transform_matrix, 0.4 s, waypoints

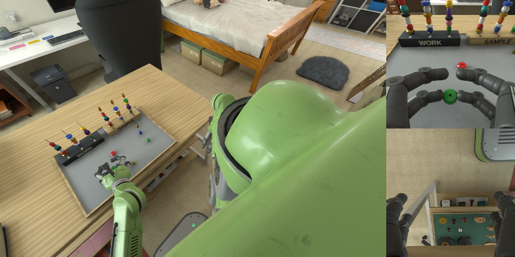R 286 -449 -5, 0 0 -100, 1 100 0, 126, tips 18 -74 147, 18 74 147, -18 74 147, -18 -74 147. L 517 -18 52, 91 -8 -41, -9 -100 -1, 9, tips 18 14 129, 18 -11 129, -18 -18 131, -18 17 130. Base. Camera 81 -55 669, 40 -44 -81, -74 -68 0
right matrix: -1.000 0.009 -0.002 0.286 0.009 1.000 0.002 -0.449 0.002 0.002 -1.000 -0.005; gripper: 0.126; thumb: 0.018 -0.074 0.147; index: 0.018 0.074 0.147; middle: -0.018 0.074 0.147; ring: -0.018 -0.074 0.147
left matrix: 0.406 -0.090 0.909 0.517 -0.042 -0.996 -0.080 -0.018 0.913 -0.006 -0.408 0.052; gripper: 0.009; thumb: 0.018 0.014 0.129; index: 0.018 -0.011 0.129; middle: -0.018 -0.018 0.131; ring: -0.018 0.017 0.130
base: 0.000 0.000 0.000

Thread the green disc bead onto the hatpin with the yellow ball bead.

left matrix: 0.409 -0.059 0.911 0.561 -0.030 -0.998 -0.052 -0.022 0.912 -0.006 -0.410 0.135; index: 0.018 -0.010 0.128; middle: -0.018 -0.013 0.129; ring: -0.018 0.012 0.129
